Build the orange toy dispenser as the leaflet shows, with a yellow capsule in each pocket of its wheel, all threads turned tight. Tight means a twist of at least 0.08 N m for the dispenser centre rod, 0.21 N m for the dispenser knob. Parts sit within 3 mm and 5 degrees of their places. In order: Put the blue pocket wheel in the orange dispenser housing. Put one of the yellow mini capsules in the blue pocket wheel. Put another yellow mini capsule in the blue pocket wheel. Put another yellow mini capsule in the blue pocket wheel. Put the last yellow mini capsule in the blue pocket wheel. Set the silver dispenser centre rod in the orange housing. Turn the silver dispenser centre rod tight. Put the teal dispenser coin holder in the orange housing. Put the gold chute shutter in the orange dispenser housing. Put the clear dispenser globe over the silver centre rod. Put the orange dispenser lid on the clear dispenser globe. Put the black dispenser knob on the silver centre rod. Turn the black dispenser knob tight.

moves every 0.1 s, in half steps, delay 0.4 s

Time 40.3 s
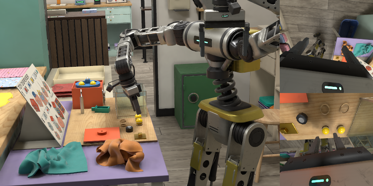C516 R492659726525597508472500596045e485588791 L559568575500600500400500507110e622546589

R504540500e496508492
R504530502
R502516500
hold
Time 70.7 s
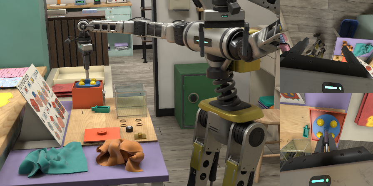C516 R429627811500600500463500593016e501577809 L559568575500600500400500507110e622545589

R502500498500616500500
R502500498500616502500
R502500498500614502500
R502500498500614500500
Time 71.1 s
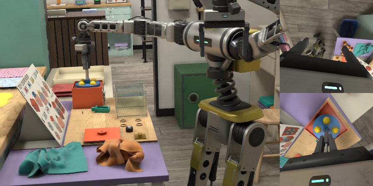C516 R429627811500600500556500583016e501576809 L559568575500600500400500507110e622545589

R502500498500616500500
R500500498500616502500
R500500498500616502500
R500500498500612502500
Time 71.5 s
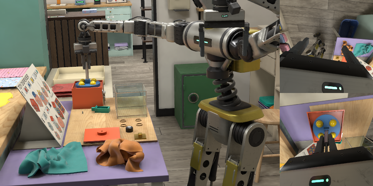C516 R429627811500600500598500521016e501577809 L559568575500600500400500507110e622545589

R500500498500576502500
R500500498500530502500
hold
hold
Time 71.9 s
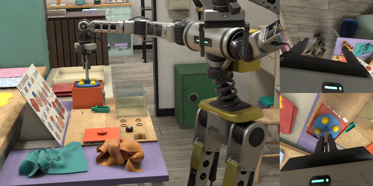C516 R429627811500600500571500430016e501577809 L559568575500600500400500507110e622545589

R498500498500498502515
hold
R500500500
R500502502500500500500
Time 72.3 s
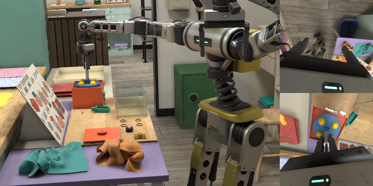C516 R429627811500600500553500415016e501577809 L559568575500600500400500507110e622545589

R500500502500482500500
R500500500500438500500
R500500500500400500500
R500500500502386500500
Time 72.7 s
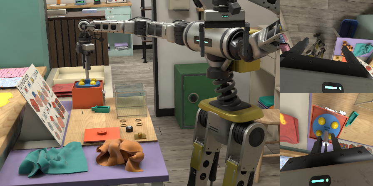C516 R429627811499600500553500415031e501577809 L559568575500600500400500507110e622545589

R500500500502384500500
R500498500500384500500
R500500500500384500500
R500500498500384500500
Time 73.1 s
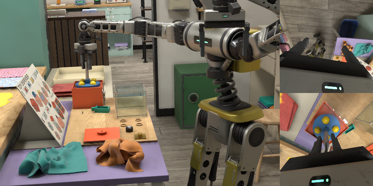C516 R429627811500600500589500454031e501577809 L559568575500600500400500507110e622545589

R500500500500386500500
R500500500500386500500
R500500500500384500500
R500500500500384500500
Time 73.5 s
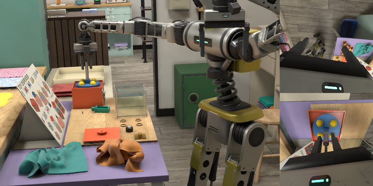C516 R429627811500600500592500539031e501577809 L559568575500600500400500507110e622545589

R500500500500384500500
R500500500502384500500
R500500500502384500500
R500498500500384500500
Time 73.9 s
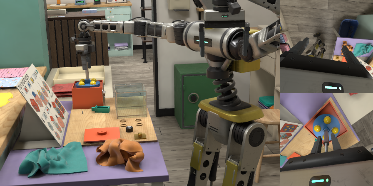C516 R429627811500600500530500595031e501578809 L559568575500600500400500507110e622545589

R500498502500386500500
R500500502500386500500
R500500500500384500500
R500500500500384500500e500492500 Le500500500
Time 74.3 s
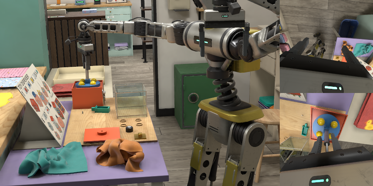C516 R429627811500600501455500590031e501578809 L559568575500600500400500507110e622545589

R500500500500384500500
R500498500500384500500
R500500500502384500500
R500500500502386500500
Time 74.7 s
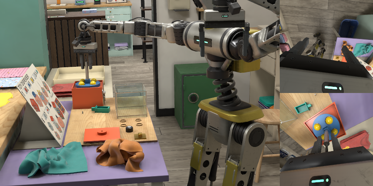C516 R429627811500600500401500513031e501578809 L559568575500600500400500507110e622545589

R500500500500404500500
R500500500500446500500
R500500500500484500470
hold
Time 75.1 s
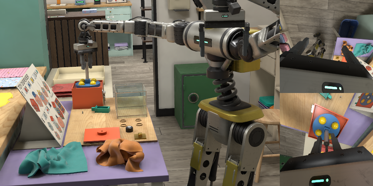C516 R429627811499600501420500441031e501577809 L559568575500600500400500507110e622545589

hold
R500500500
R500500500500518498500
R500500500500562498500
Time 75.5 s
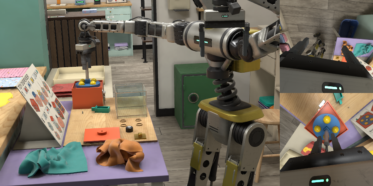C516 R429627811499600501454500411031e501577809 L559568575500600500400500507110e622545589

R500500500500600500500
R500500500500614500500
R500500500500616500500
R500500500500616500500
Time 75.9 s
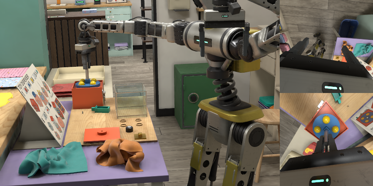C516 R429627811499600500444500417016e501577809 L559568575500600500400500507110e622545589

R500500500500616500500
R500502500500616502500
R500502500500614502500
R500500500500614502500
